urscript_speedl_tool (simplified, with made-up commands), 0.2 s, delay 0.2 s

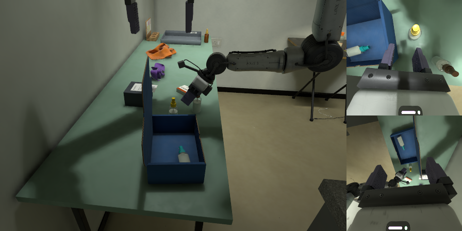R -22 94 458, 4 100 -4, -100 4 5, 94. L 60 427 757, -57 82 -6, 25 24 94, 44. Base. Camera 1355, 1 56 83, 100 -1 0

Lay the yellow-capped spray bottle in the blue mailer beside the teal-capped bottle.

right: speedl(in_tool([0.000, 0.000, 0.000, 0.00, 0.00, 0.00]), a=5)
right: rq_move(0)
left: speedl(in_tool([-0.024, 0.047, 0.040, -0.17, 0.21, -0.44]), a=5)
left: rq_move(135)
set_base([0.000, 0.000, 0.00])
